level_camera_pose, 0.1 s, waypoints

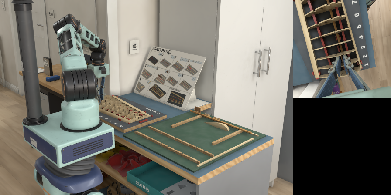R -249 643 1857, 0 100 0, -75 0 -66, 12. Base. Camera 701, 0 33 95, 100 1 0
R438661714500600500425500434012 B500500500

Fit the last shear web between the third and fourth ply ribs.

R440651712500600500424500435012 B499500500
